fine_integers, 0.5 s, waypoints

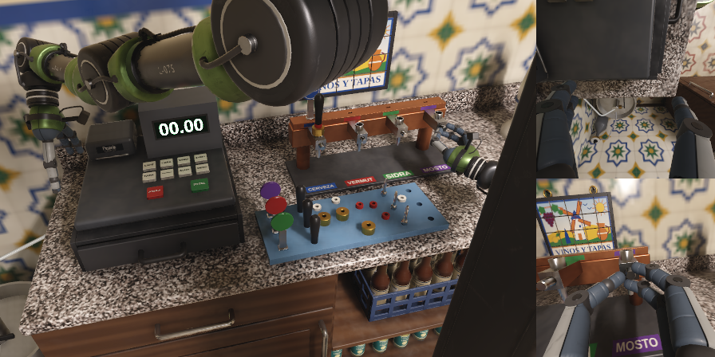R 630 -352 1049, 99 -8 13, -8 -100 -1, 2, tips 0 -9 144, 12 17 147, -12 4 144. L 580 627 1149, 0 0 -100, -99 12 0, 126, tips 0 75 145, 12 -74 147, -12 -74 147. Base. Camera -289 327 1687, 79 -15 -60, -21 -98 -4
63000,-35185,104879,20363,-946,23160,241,0,-920,14394,1151,1655,14737,-1152,407,14414,58049,62684,114923,20816,-23507,-17,12610,0,7518,14543,1151,-7408,14653,-1151,-7408,14653,0,0,0

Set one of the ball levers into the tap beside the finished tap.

46156,-24911,100383,20049,-3057,21812,1709,0,-1786,14558,1152,1752,14706,-1152,1665,14669,57915,62699,114968,20819,-23508,-11,12610,0,7519,14542,1152,-7409,14653,-1151,-7409,14653,0,-3,-1
